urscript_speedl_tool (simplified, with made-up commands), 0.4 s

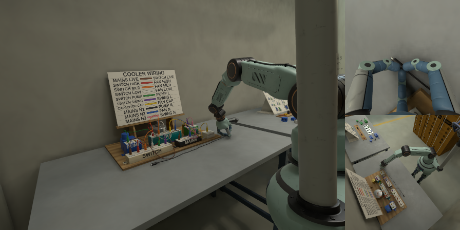R 359 422 1143, 39 88 28, -71 48 -52, 7, tips 0 -14 131, 9 4 133, -9 4 133. Base. Camera 1227, -1 22 98, 100 6 0

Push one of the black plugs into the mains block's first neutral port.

speedl(in_tool([0.001, -0.016, -0.049, -0.01, -0.01, 0.01]), a=5)
rq_move(255)
set_thumb([0.000, 0.002, -0.002])
set_index([-0.004, -0.002, -0.003])
set_middle([0.005, -0.002, -0.004])
set_base([0.000, 0.000, 0.000])
